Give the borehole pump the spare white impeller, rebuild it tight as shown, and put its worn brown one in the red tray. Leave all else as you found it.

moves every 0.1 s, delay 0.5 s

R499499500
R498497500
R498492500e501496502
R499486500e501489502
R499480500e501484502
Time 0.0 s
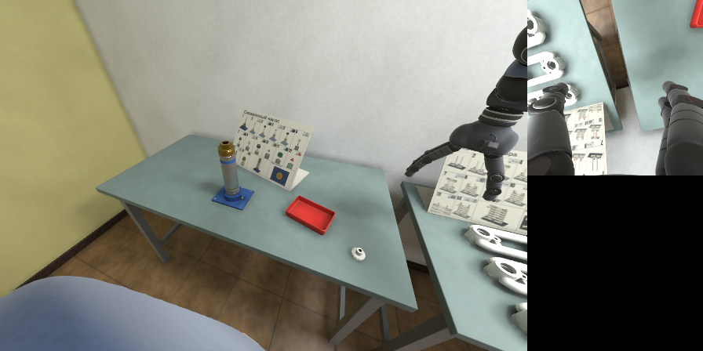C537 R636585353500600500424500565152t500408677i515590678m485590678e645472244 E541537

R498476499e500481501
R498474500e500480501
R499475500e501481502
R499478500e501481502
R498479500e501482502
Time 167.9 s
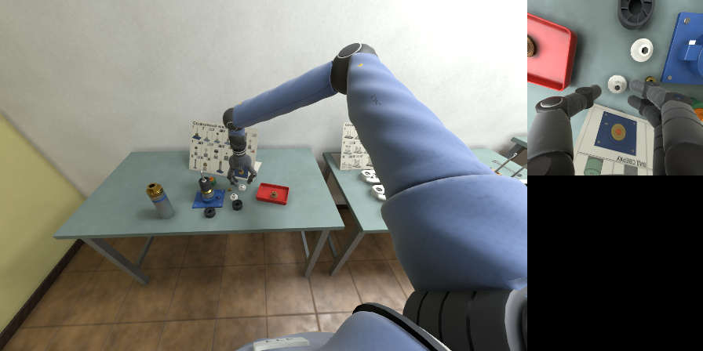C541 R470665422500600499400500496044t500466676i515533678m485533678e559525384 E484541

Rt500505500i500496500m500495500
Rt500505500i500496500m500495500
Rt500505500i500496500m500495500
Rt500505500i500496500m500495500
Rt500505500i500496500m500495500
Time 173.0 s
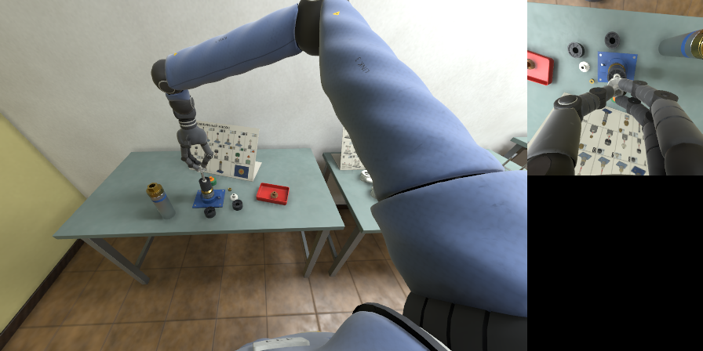C541 R429621403500600500400500495003t500487676i515514678m485511678e530501375 E484541

R499503499
R499504499
R499504498
R500504498
R500502499
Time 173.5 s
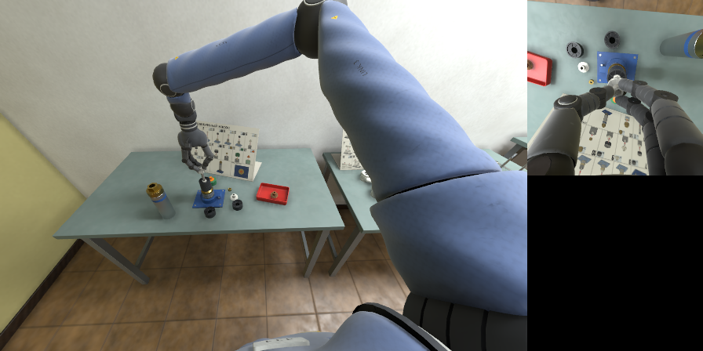C541 R429623403500600500400500495003t500487676i515514678m485511678e530503375 E484541

hold
hold
hold
R499507499
R499516499e495510503
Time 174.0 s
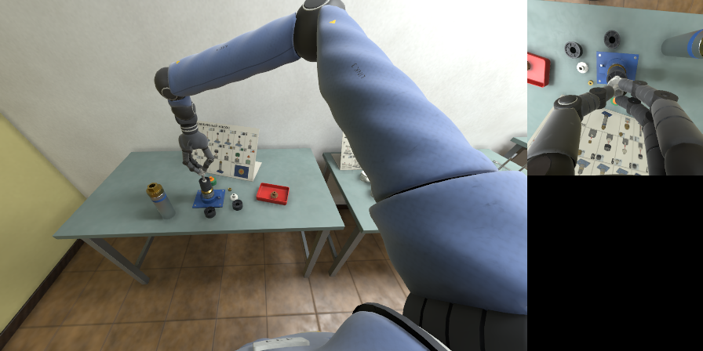C541 R429626403500600500400500495003t500487676i515514678m485511678e530504376 E484541

R499521499
R499519499
R500515499
R500509499
R500503499
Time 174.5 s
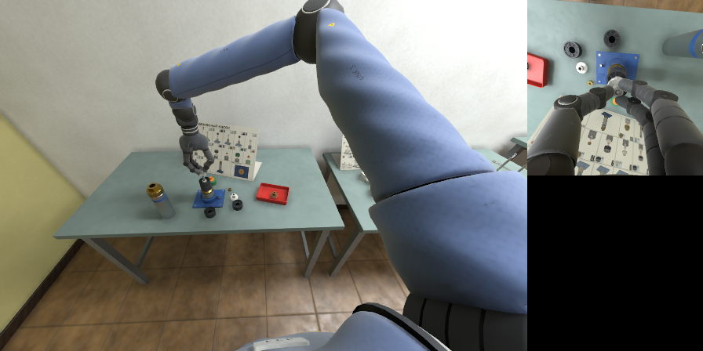C541 R429628403500600500400500495003t500487676i515514678m485511678e530505377 E484541

hold
hold
R499500499500499500500t500506498i500496499m500496499
R499499499500498500500t500502499i500498499m500499499
Rt500499500i500501500m500501500
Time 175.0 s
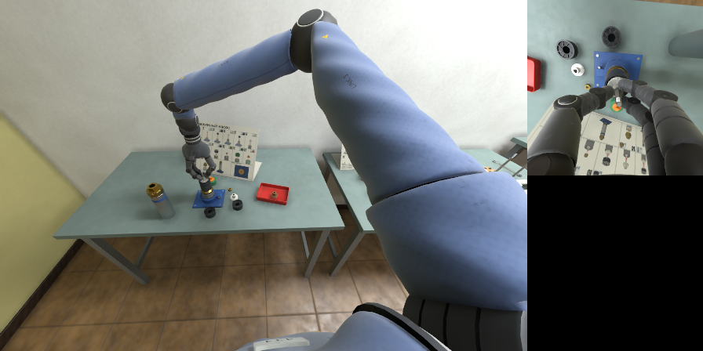C541 R429637403500600500400500495003t500487676i515514677m485510678e529510378 E484541

R499498499t500498500i500502500m500502500
R499490499t500497500i500503500m500503500
R499479498t500496500i500505500m500505500
R500466498t500488500i500514500m500515500e501481493
R502459498t500481500i500521500m500521500
R509465495t500476500i500525500m500525500
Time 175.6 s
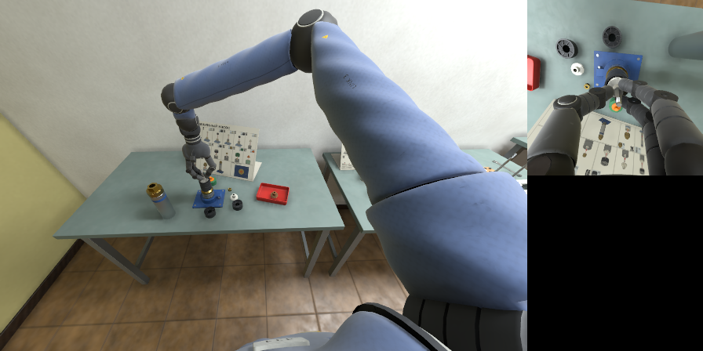C541 R429637403500600500400500493004t500486677i515515678m485511678e529510378 E484541

R518481491t500481500i500517500m500519500
R530501488i500508500
R540518485500501499500e535507507
R542528484e536512508
R538532484m500501500e533518509
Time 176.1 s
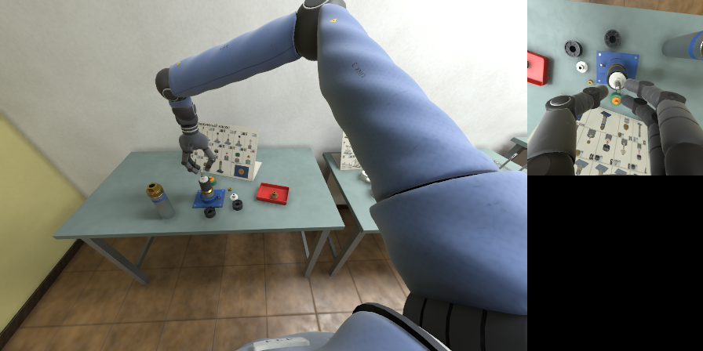C541 R429623403500600500400500493030t500474677i515528678m485525678e531502375 E484541

R535536486e530521509
R532539487500501500500e526522508
R529544488e522527509
R525544490e518530509
R517541493e509528508
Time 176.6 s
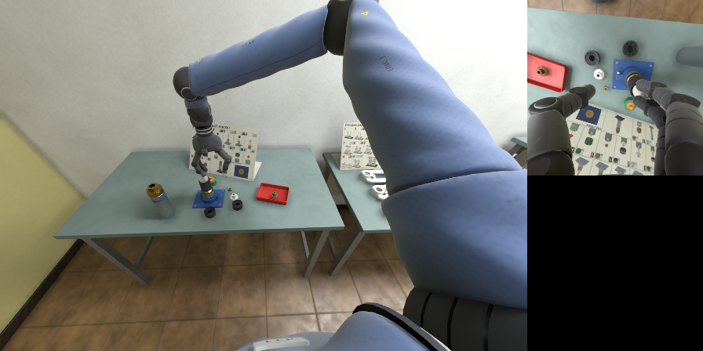C541 R446626397500600500400500494066t500455677i515544678m485543678e548502377 E484541

R509536495e503525507
R503521497500501500500e500516504
R501508498
hold
hold
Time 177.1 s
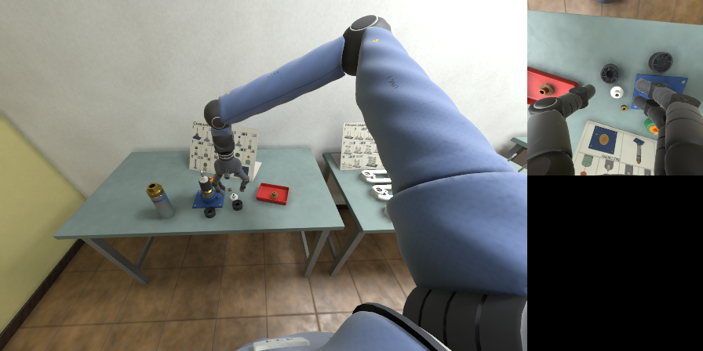C541 R463649391500600500400500495067t500455677i515544678m485544678e561514382 E484541

R499499499
hold
hold
hold
R500512499t500504500i500496500m500496500
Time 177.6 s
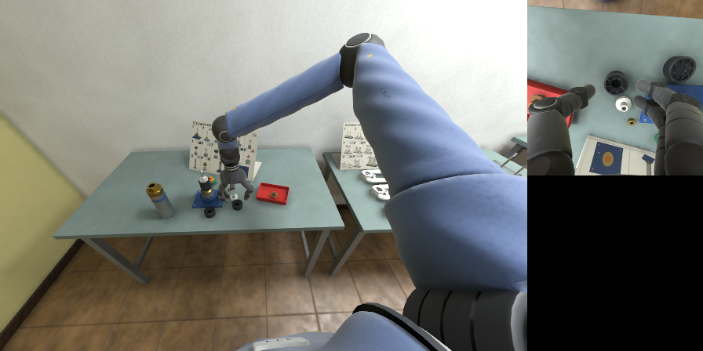C541 R466660389500600500400500496067t500455677i515544678m485544678e562520383 E484541

R500525499t500505500i500495500m500495500
R499527499t500505500i500495500m500495500
R499520499500499500500t500505500i500495500m500495500
R499510498t500505500i500495500m500495500e497508502
Rt500506500i500495500m500495500e497500500
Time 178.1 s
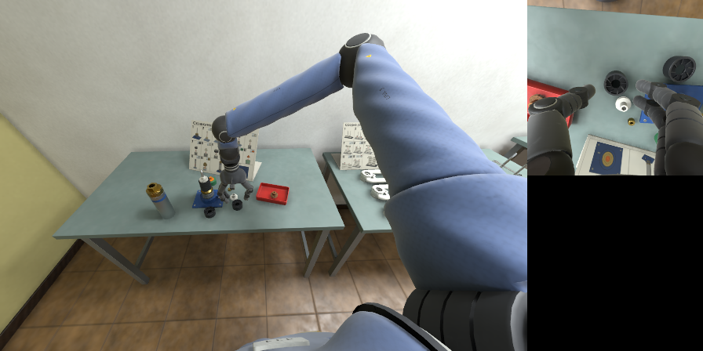C541 R466660390500600500400500496066t500455677i515544678m485544678e561521383 E484541

R500498499t500506500i500495500m500494500
Rt500506500i500495500m500494500
Rt500501500i500495500m500499500
Rt500504499i500498500m500497499
R499499499t500508497i500496499m500494498
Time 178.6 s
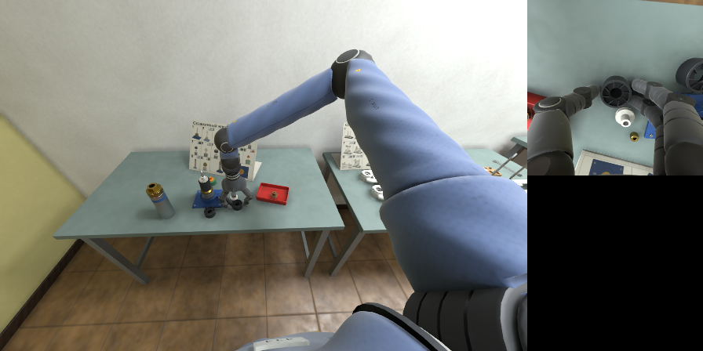C541 R466672389500600500400500495051t500463677i515536678m485536678e559529385 E484541

R499498499t500513496i500493498m500490497
R499493499t500513496i500492497
R499485499i500491498m500490498
R496470500
R492457501
R485450503e494471493
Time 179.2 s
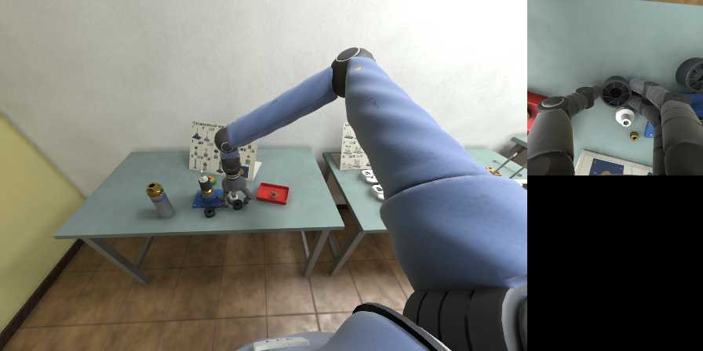C541 R466671390500600500400500495045t500466677i515533678m485533678e559528385 E484541

R480450505e487470492
R475451507e484472492
R474452508
R472453509
R470456509
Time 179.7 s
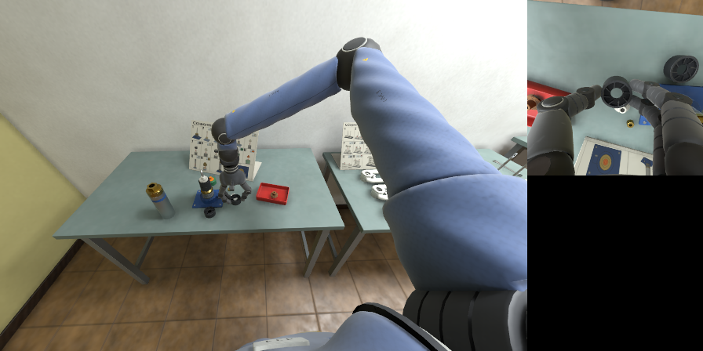C541 R464660390500600500400500495043t500467676i515533678m485533678e560521383 E484541

R467457509e472480491
R466461510e468481490
R463466511
R464476511
R472496508
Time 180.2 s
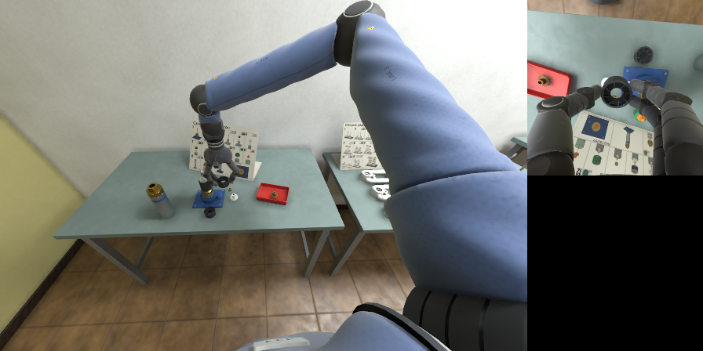C541 R452634395500600500400500495043t500467676i515533678m485533678e552506379 E484541

R481515505
R491524503
R497524500e494514505
R500514499e498510504
Re499505502
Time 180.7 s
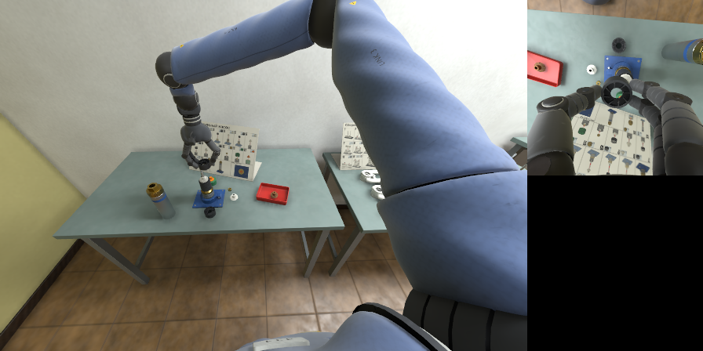C541 R433615401500600499400500495043t500467676i515533678m485533678e535497374 E484541

hold
hold
R499509498
R499519498500501500500
R499523498
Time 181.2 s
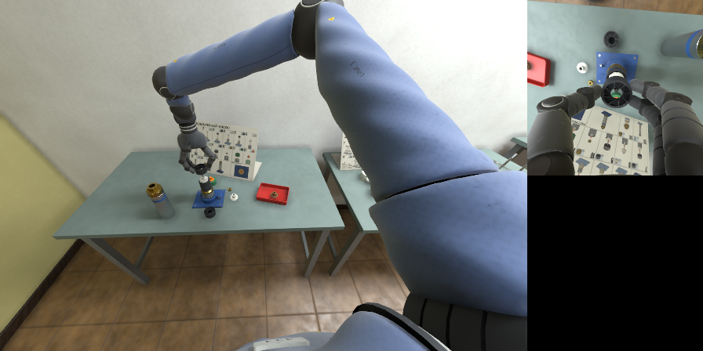C541 R428625403500600500400500495043t500467676i515533678m485533678e529503375 E484541

R499520499
R500512499
hold
R500498498
hold
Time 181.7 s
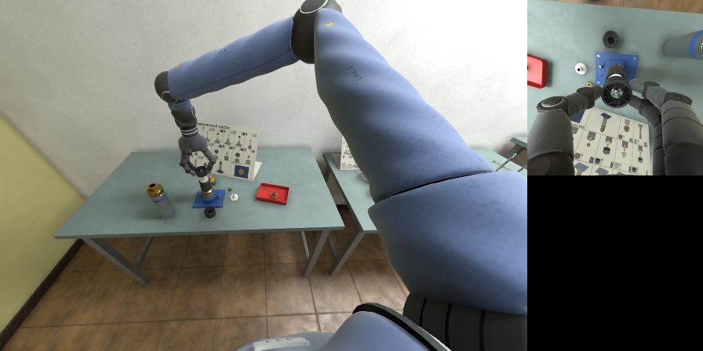C541 R428629403500600500400500495043t500467676i515533678m485533678e529506377 E484541

hold
R499501499
R500503499
R500503499
R500502499
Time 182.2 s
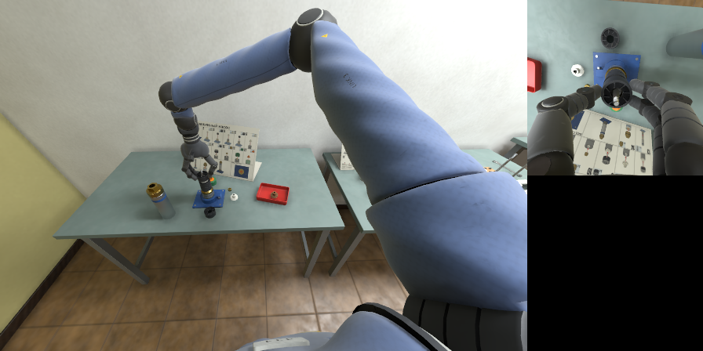C541 R428635402500600500400500496043t500467676i515533678m485533678e528510378 E484541

R499503499
R499503498
R499503498
R500502499501500500500
R500501499
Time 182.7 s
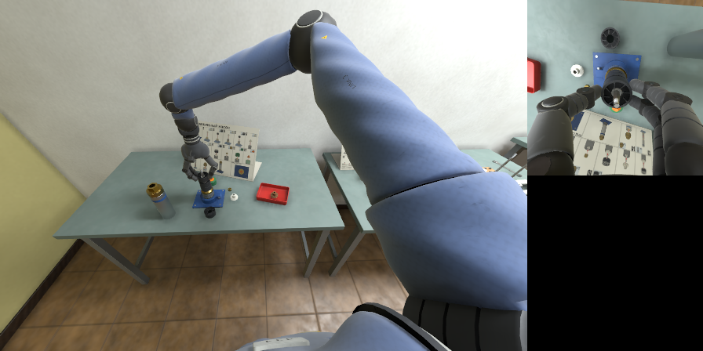C541 R428636402500600500400500496043t500467676i515533678m485533678e528511378 E484541

R499499499500500500500
hold
hold
hold
hold
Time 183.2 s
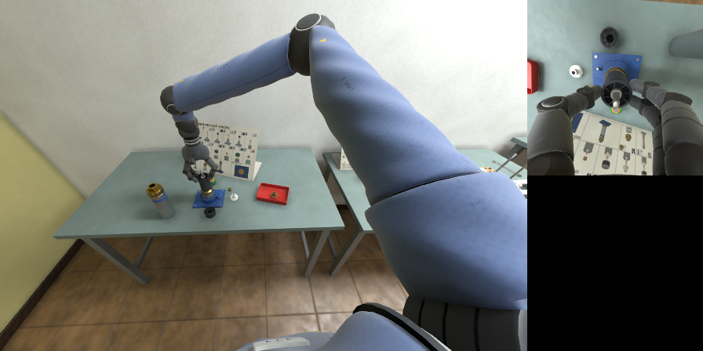C541 R428638402500600500400500496043t500467676i515533678m485533678e528512379 E484541

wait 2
R500499499500499500500t500508498i500493498m500492498
R500499499500498500500t500502500i500498500m500498500
Rt500499500i500501500m500501500
R499497498t500498500i500503500m500503500
R499489498t500497500i500504500m500504500
R500477498t500497500i500504500m500504500
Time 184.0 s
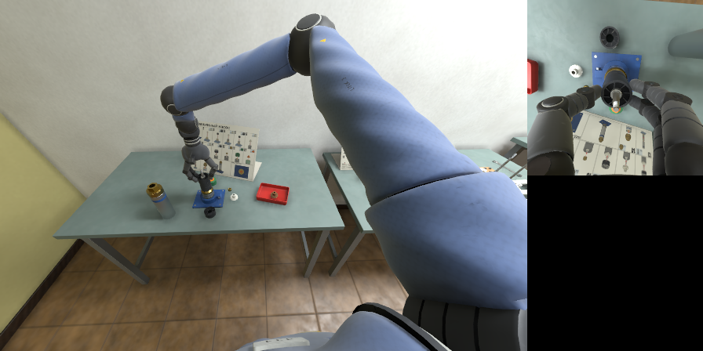C541 R428638402500600500400500496043t500467676i515533678m485533678e528512379 E484541

R500462498t500497500
R500454498t500497500m500501500e502475491
R505457499e505475491
R514468499
R526485500
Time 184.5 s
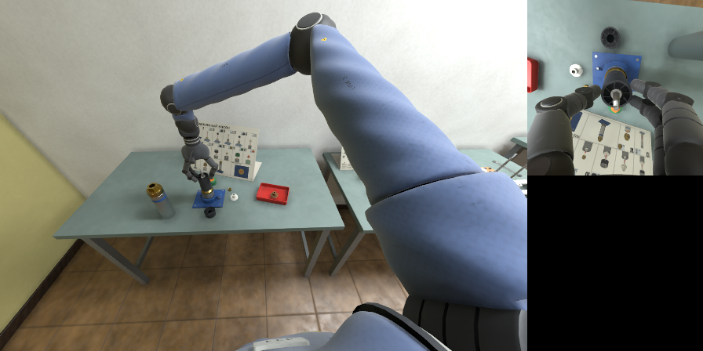C541 R428637402500600500400500494049t500464677i515536678m485536678e529511378 E484541

R535502501
R537517501
R535526500500501499500e528512507
R531533499
R528536500
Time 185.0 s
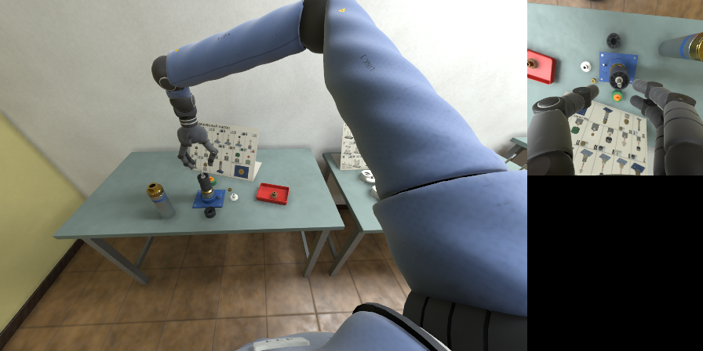C541 R431617403500600500400500494055t500461677i515538678m485538678e534499375 E484541

R523540500
R519542500e513526509
R515544500e508525508
R510543499
R506539499
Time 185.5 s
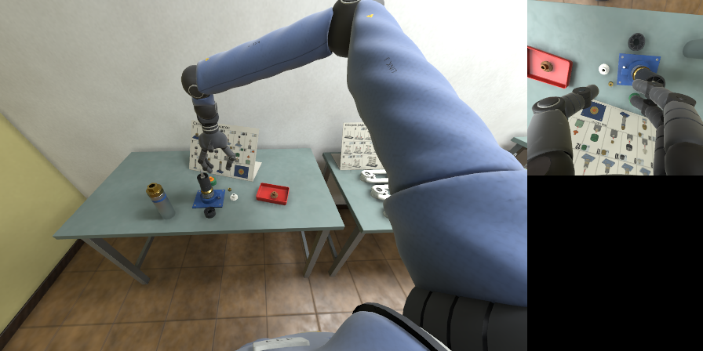C541 R450627403500600500400500495055t500461677i515538678m485538678e550503378 E484541

R502531499
R501518499
R500506499
hold
hold
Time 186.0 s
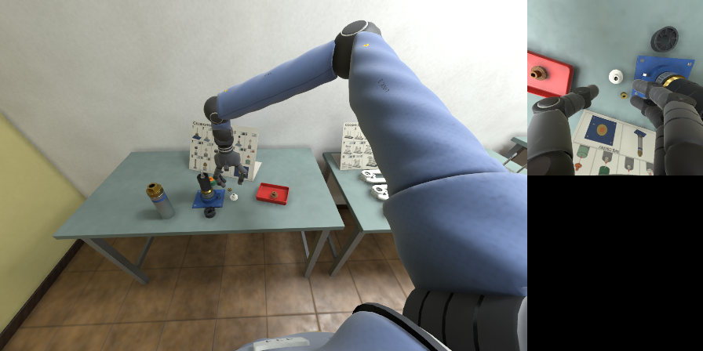C541 R460653404501600500400500495055t500461677i515538678m485538678e556519383 E484541

R499499499
hold
hold
hold
R499504499500502500500t500505500i500495500m500495500
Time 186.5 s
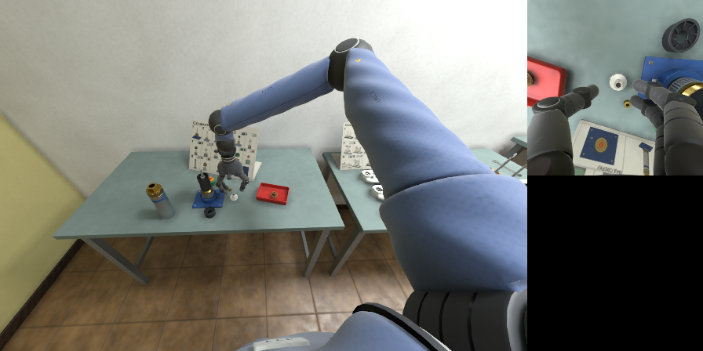C541 R461660404500600500400500495055t500461677i515538678m485538678e556523384 E484541

R498510499500504500500e497508502
R498513499t500505500i500495500m500495500
R498511499t500505500i500495500m500494500
R499510498t500505500i500495500m500495500
R500508498t500505500i500495500m500494500
R500507499t500505500i500495500m500494500
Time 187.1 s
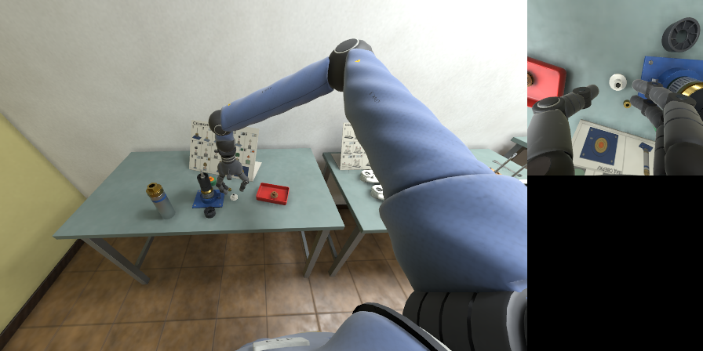C541 R461661404500600500400500496053t500462677i515537678m485537678e556524384 E484541

R499506500t500505500i500495500m500494500
R499504499t500505500i500495500m500494500
Rt500505500i500495500m500494500
Rt500505500i500495500m500494500
Rt500505500i500495500m500494500
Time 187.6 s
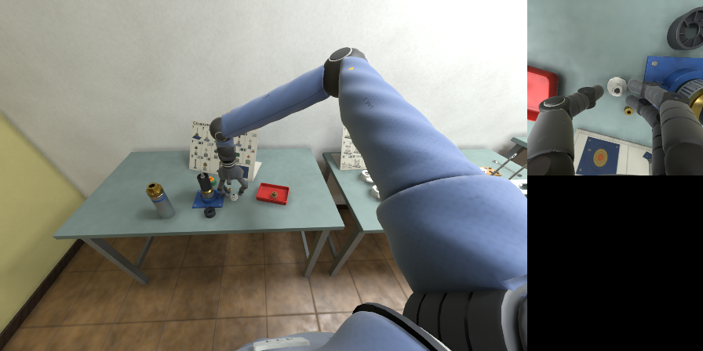C541 R460668404500600500400500498035t500471677i515529678m485528678e554529385 E484541

Rt500505500i500495500m500494500
Rt500505500i500495500m500494500
Rt500505500i500495500m500494500
Rt500505500i500495500m500494500
Rt500505500i500495500m500494499
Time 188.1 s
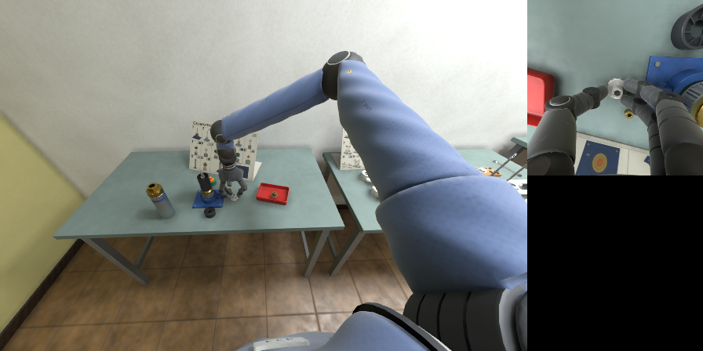C541 R460670404500600500400500498021t500478677i515522678m485520678e554530386 E484541

Rt500499500i500495500m500499499
Ri500494499
Ri500493499
Rt500505498i500499499m500497499
Rt500509497i500497498m500495498
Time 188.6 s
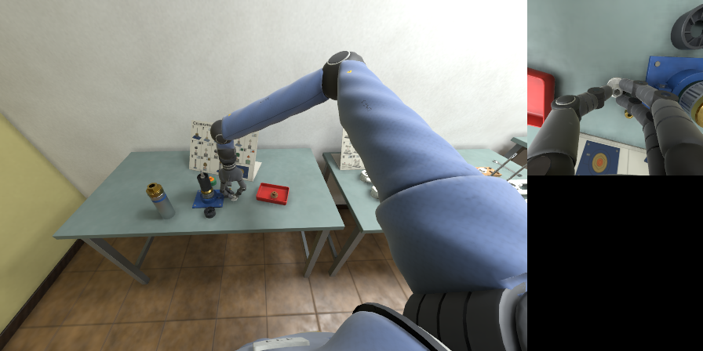C541 R460670404500600500400500498006t500485677i515515678m485512679e554530386 E484541

Ri500496497
Ri500494498
Rt500506498m500494498
hold
Ri500496499m500495499
